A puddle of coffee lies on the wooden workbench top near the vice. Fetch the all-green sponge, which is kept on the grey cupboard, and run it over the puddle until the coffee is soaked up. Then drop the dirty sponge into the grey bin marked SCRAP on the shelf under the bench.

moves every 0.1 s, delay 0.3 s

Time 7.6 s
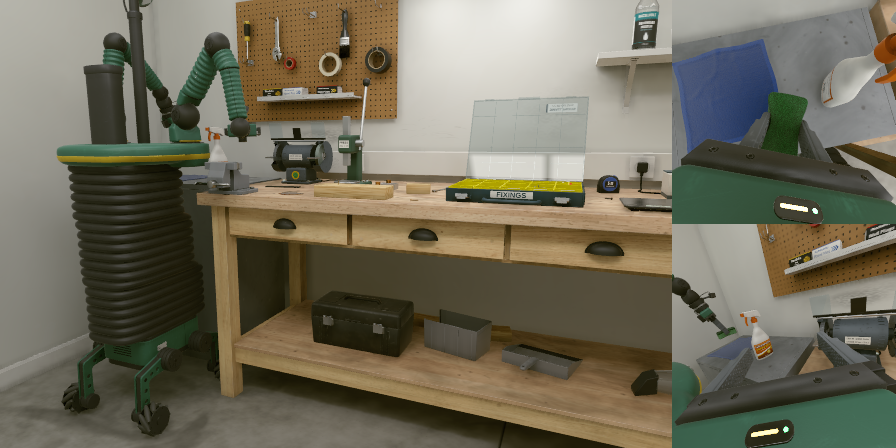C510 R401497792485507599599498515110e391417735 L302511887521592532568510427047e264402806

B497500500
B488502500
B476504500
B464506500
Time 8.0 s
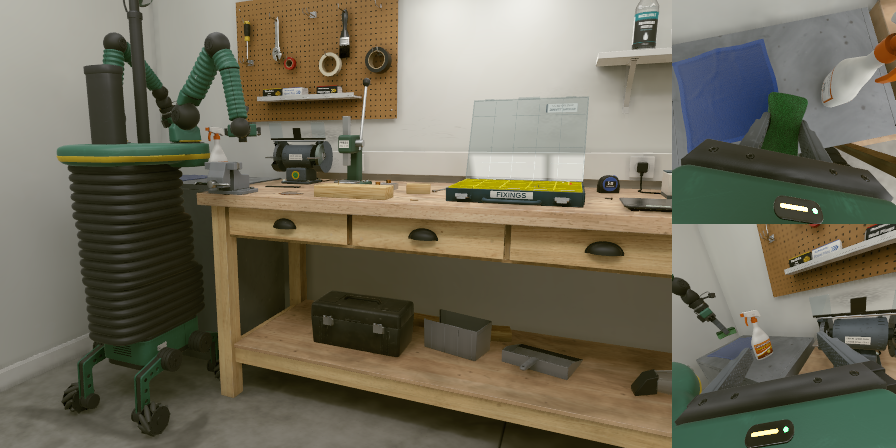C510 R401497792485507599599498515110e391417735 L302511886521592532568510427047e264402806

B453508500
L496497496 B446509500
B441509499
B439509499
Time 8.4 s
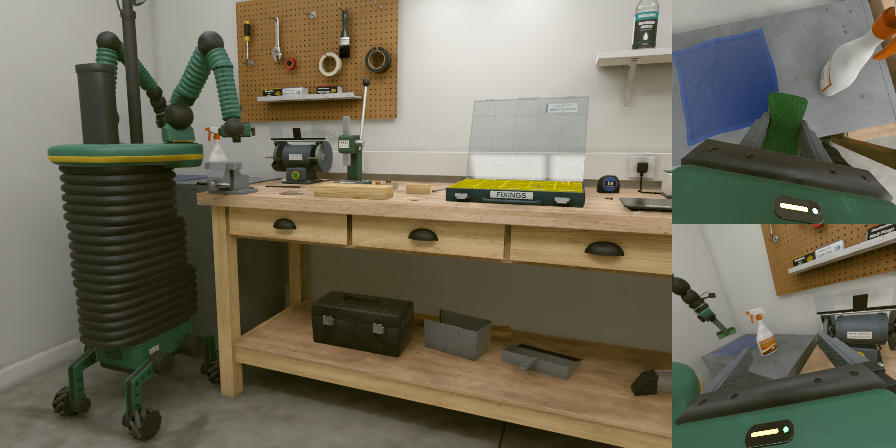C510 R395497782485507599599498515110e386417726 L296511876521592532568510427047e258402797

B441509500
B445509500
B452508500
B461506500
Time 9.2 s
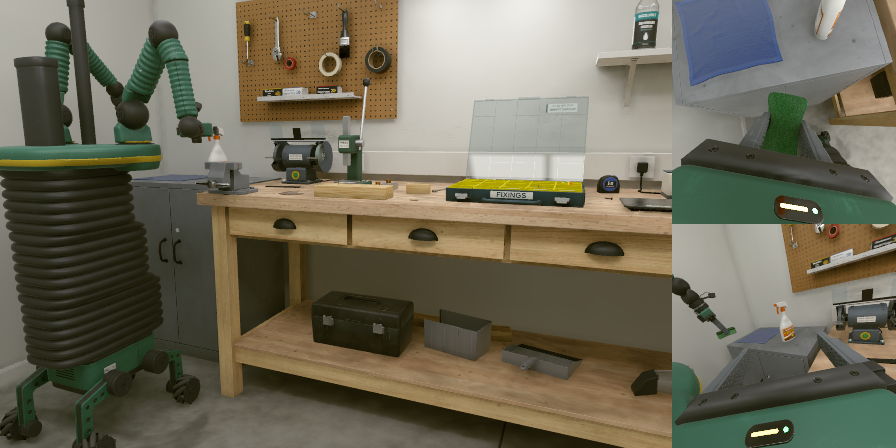C510 R369496740485507599599498515110e361417685 L270511835522592533567510427047e233402757

B499491499
B498485498
B498480497
B497476496
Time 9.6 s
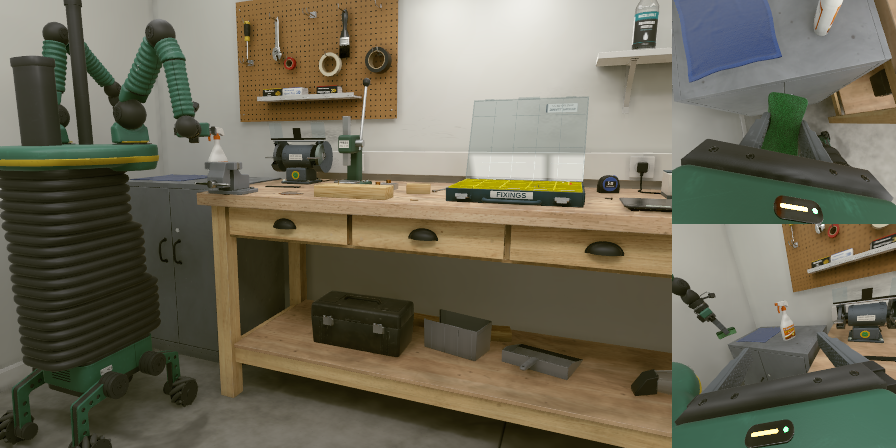C510 R369496739485507599599498515110e359417681 L270511834522592532567510427047e232402753

B496471495
B495466495
B495462494
B494458493
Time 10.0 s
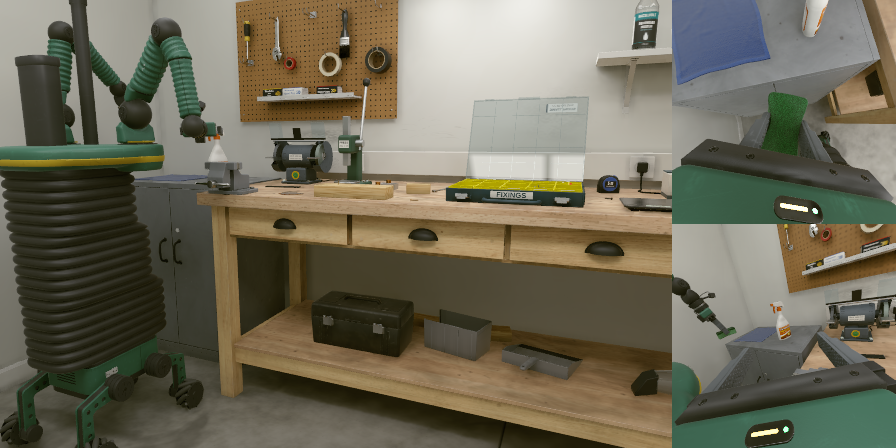C510 R378496732486507599599498514110e366417676 L280511828522592532567510426047e240402749

B493454493
B493450492
B493447491
B492443491
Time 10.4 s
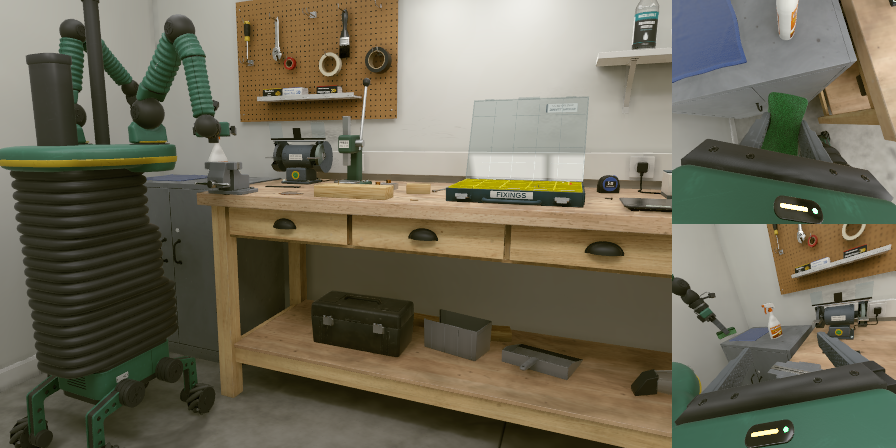C510 R394496721488507599599498512110e380417665 L298511819523592531565510425047e255402741

B491440491
B491438490
B491436490
B490433490
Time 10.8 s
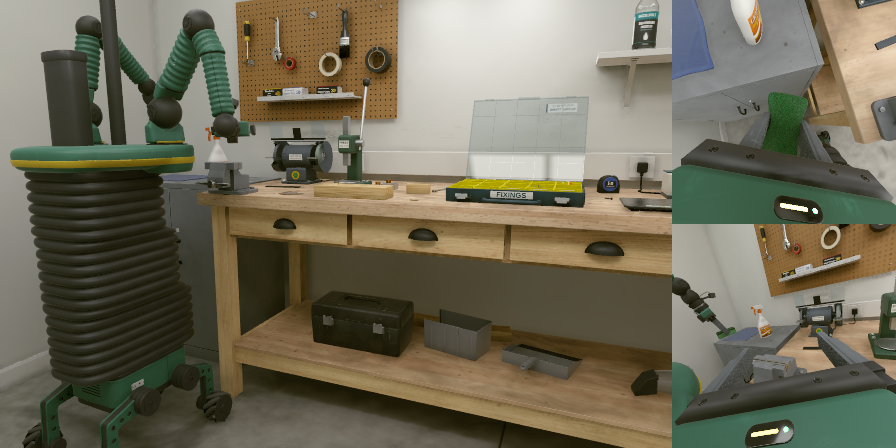C510 R415496705491507599600498509110e399417650 L322511806523592531563510423047e276402729

B490431489
B490430489
B490429489
B490429489
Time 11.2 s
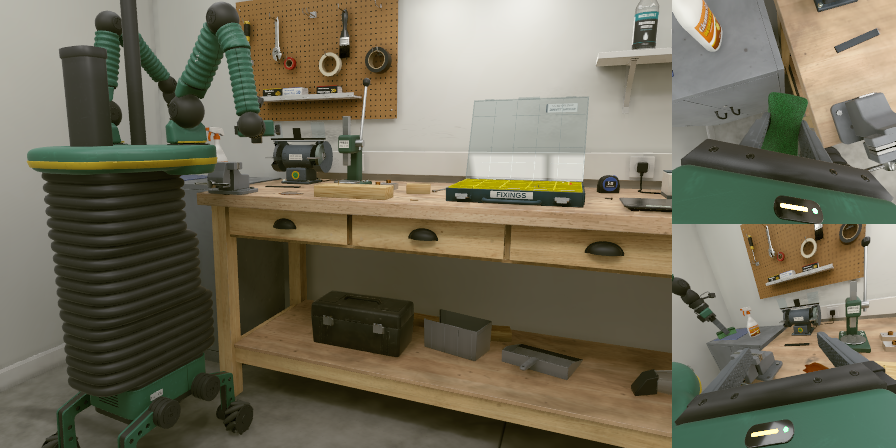C510 R440496685494507600600498506110e422417631 L351511788524592530560510421047e302402713

B490429489
B489429488
B489429488
B490429489
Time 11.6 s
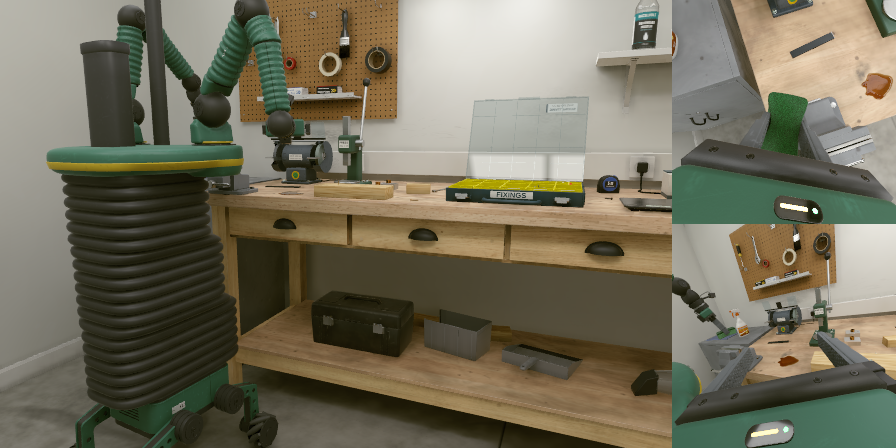C510 R468497662497507600600498503110e447417609 L381511768525592529558510419047e330402696

B490431489
B490433489
B491434490
B491436490
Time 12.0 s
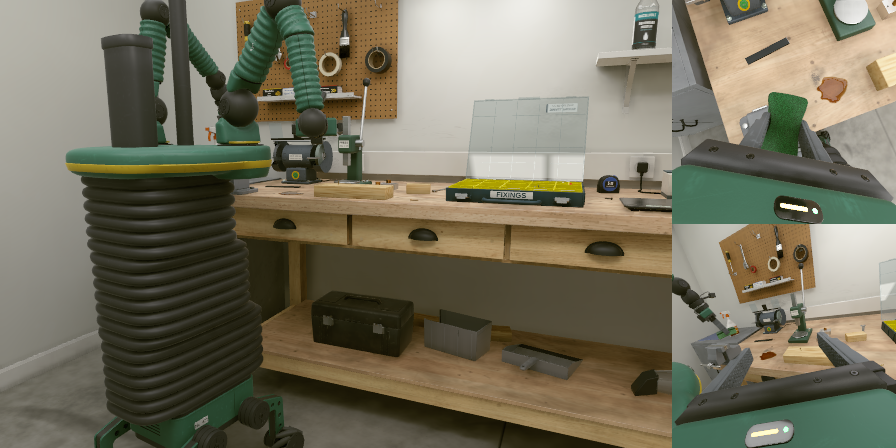C510 R493497638501507600600498499110e471417586 L411511747526592528555510417047e357402677

B491439490
B492442491
B492445492
B492448492
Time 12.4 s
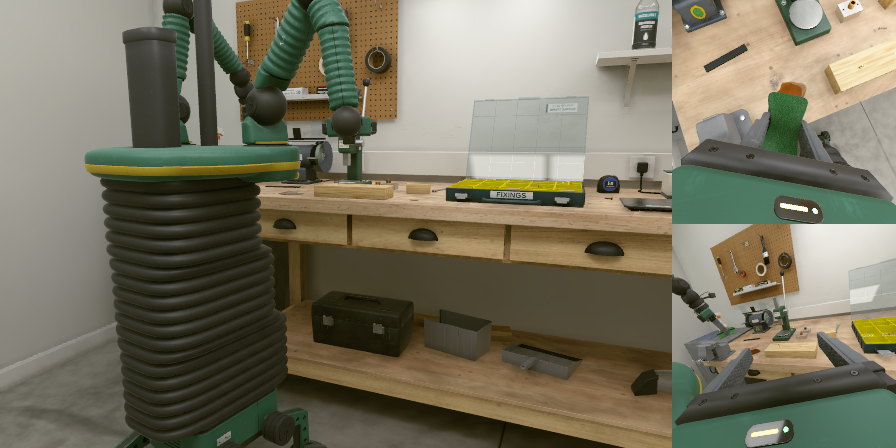C510 R516497615504507600600498496110e492417563 L438511727527592527552510415047e381402658

B493452492
B494456493
B495460494
B495464494
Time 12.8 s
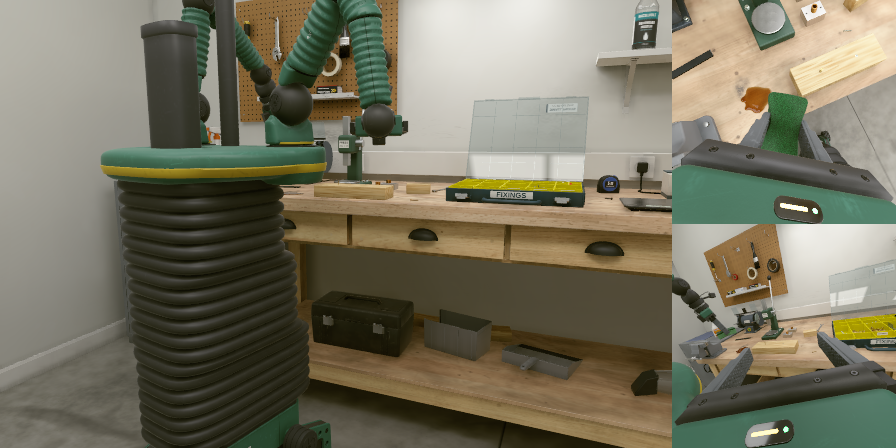C510 R535497596507507600600498493110e510417544 L459511710528592527550510414047e401402642

B495469495
B496473496
B497478496
B498483497
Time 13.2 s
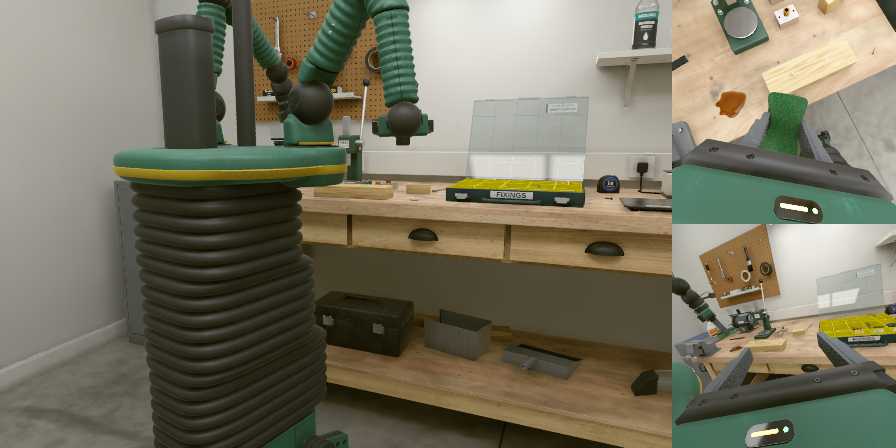C510 R548497582509507599600498491110e522417530 L474511697528592526548510413047e416402630

B499488498
B499493499
hold
hold
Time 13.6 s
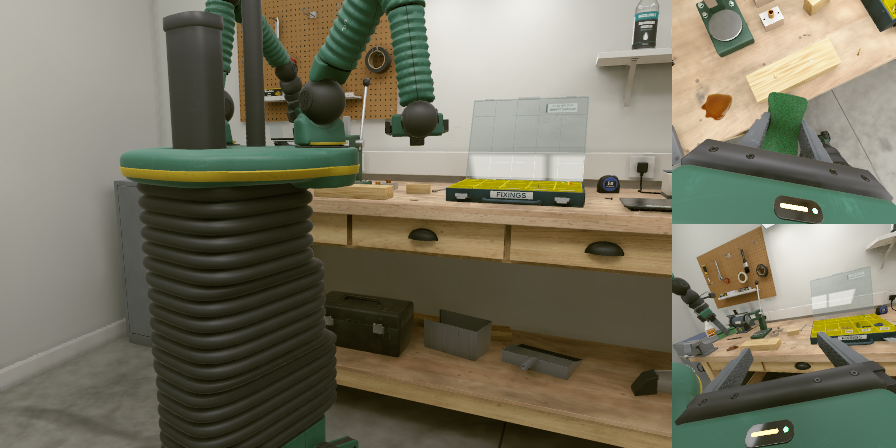C510 R554497574510507599600498490110e529417522 L482511690528592526547510412047e424402623

hold
hold
hold
hold
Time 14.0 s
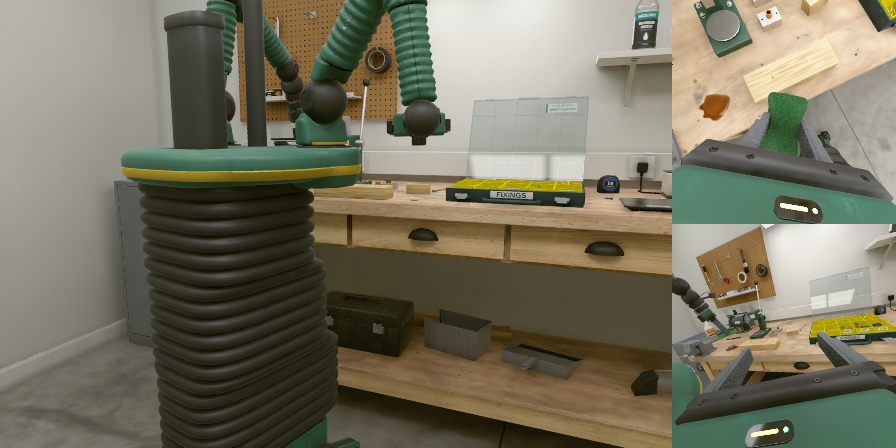C510 R554496573510507599599498490110e530417521 L482511690529592526547510412047e425402622

hold
hold
hold
L496502505500499500500
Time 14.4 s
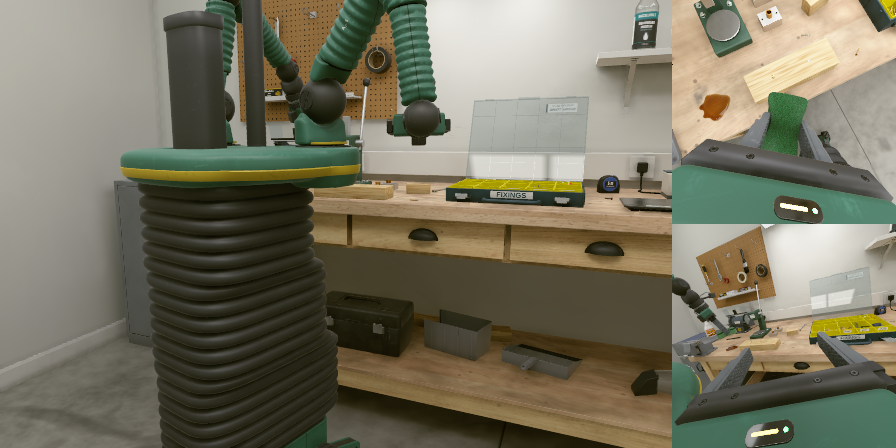C510 R555497573510507599599498490110e530417520 L483511690529592526547510412047e425402622

L494506512500498500500
L489512523500497500500
L485518533499495501500
L481523542499493501500
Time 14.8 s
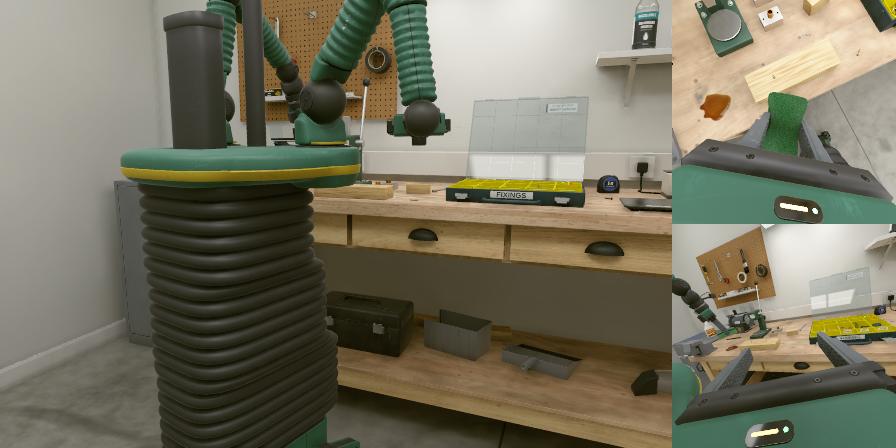C510 R555497573510507599599498490110e531417520 L482512691528592526548510413047e426402622

L480526546500493500500
L479527547500493500500
L479526547500492501500
L478526546500492501500
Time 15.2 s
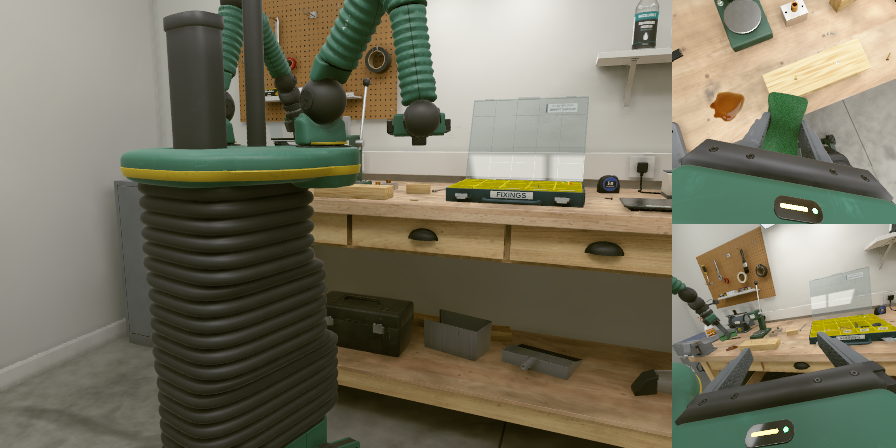C510 R555497573510507599599498490110e530417520 L476520706525593527554509417047e432405632

L480527544500493501500
L484528536501495500500
L490529526501496500500
L495530516
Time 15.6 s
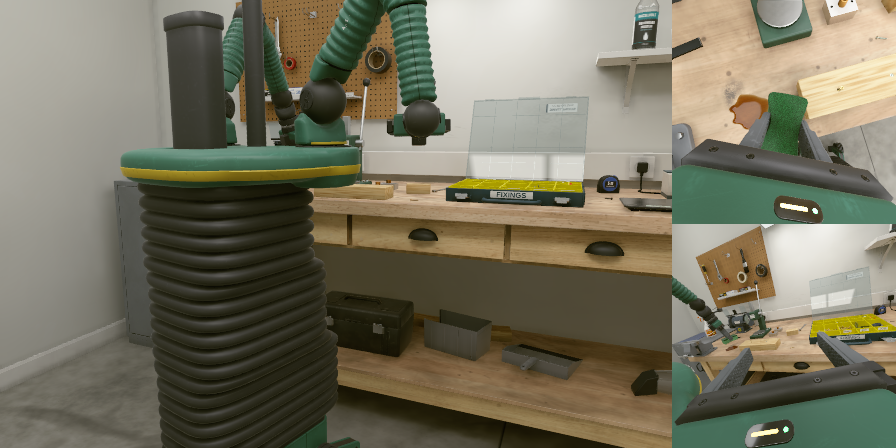C510 R555497573510507599599498490110e530417520 L467532725521594528563509423047e437413650

L498530509
L498526507
L496518508
L489509513
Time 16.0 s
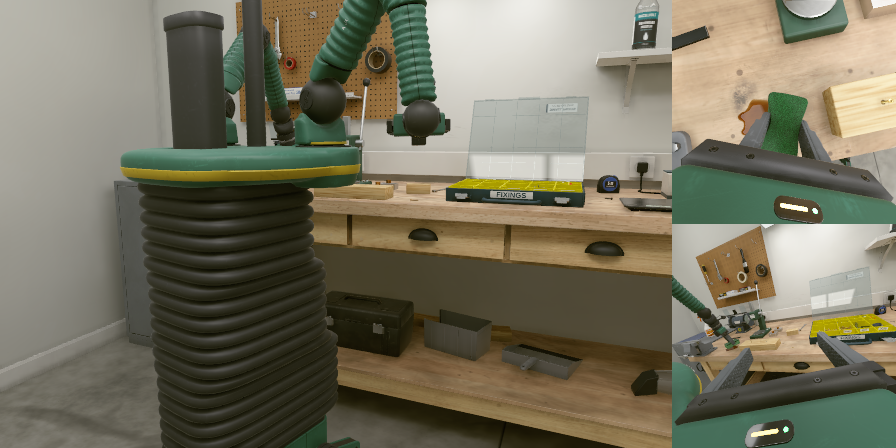C510 R555497574510507599599498490110e531417520 L464546735519594529566509426047e439423663

L482502518
L478501523
L477501523
L477500521
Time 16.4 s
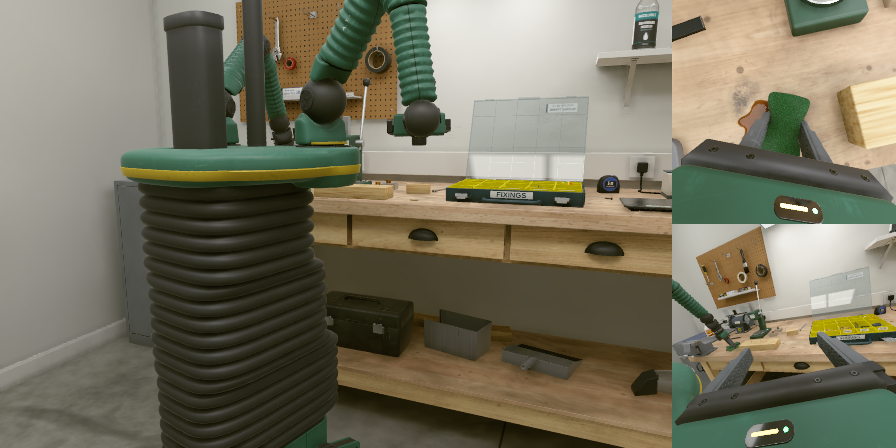C510 R555497573510507599599498490110e531417520 L461552740519594529566510426048e437429670

L477500515e486506508
L481500502e486500503
L487500489e490493497
L500500480e498490493
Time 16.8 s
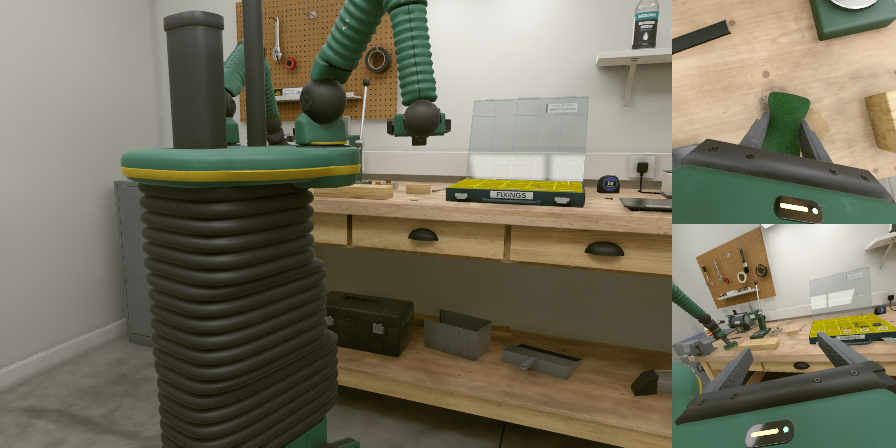C510 R555497573510507599599498490110e531417520 L453552749520594529566509426048e433433674

L511500476
L519500474
L521500475
L520499476
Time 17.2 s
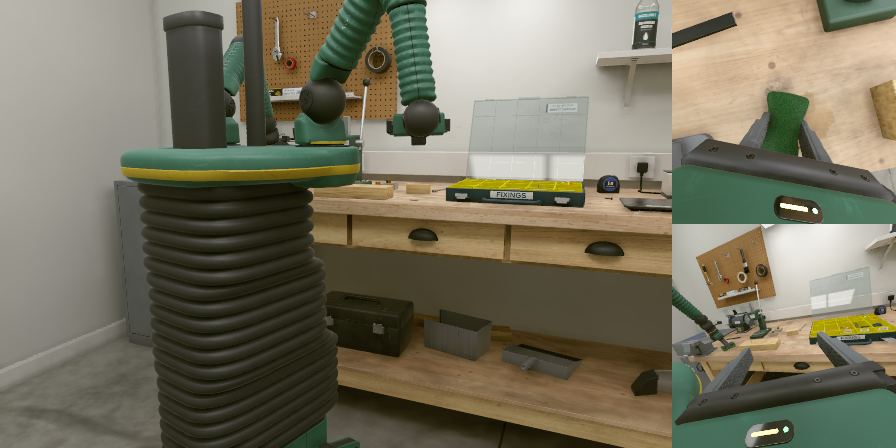C510 R554496574510507599599498490110e531417520 L450552745519593530567510426048e428431673

L516497478
L507487483
L498475487
L489461488
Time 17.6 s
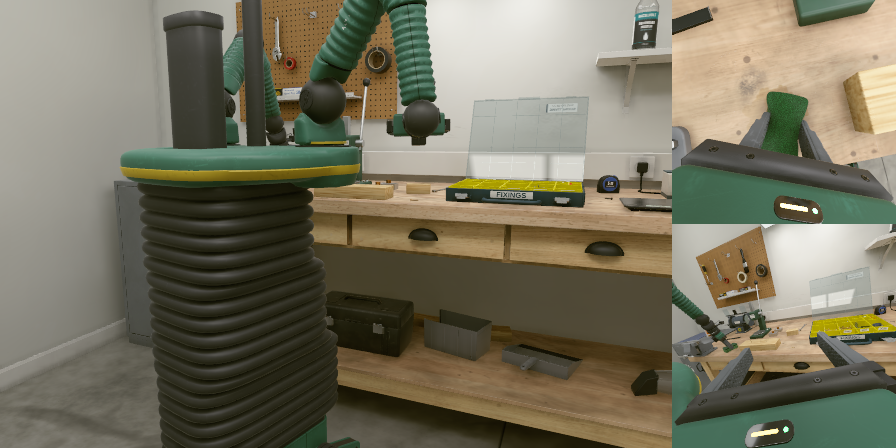C510 R555497574510507599599498490110e531417520 L458552736519593530567510426048e432427669

L481454485500500499500
L471457480501500498500
L463464477502500497500
L458470474503501497500
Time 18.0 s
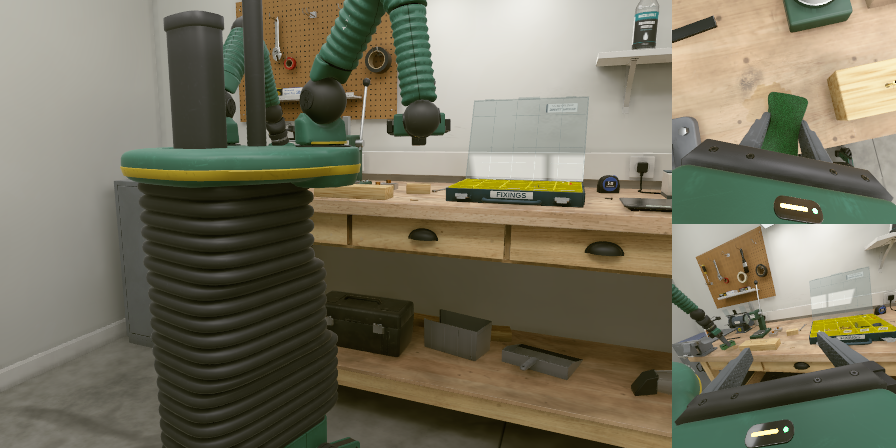C510 R555497574510507599599498490110e531417520 L457541730519593530566510426047e433420661

L455474473503501496500
L454476473503501496500
L455476473503500496500
L458478474502500496500
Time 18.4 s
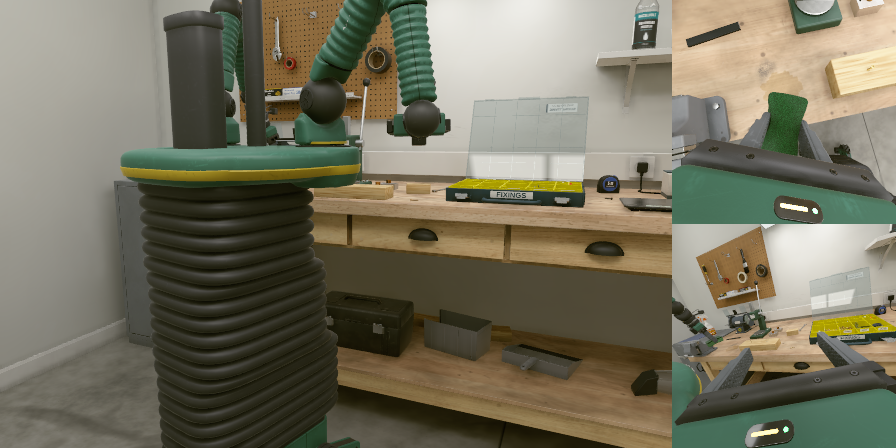C510 R555497573510507599599498490110e531417520 L441526720523591534566511426047e422408645

L464481477502501497500
L474486484501501498500
L483491490
L491496496500500499500
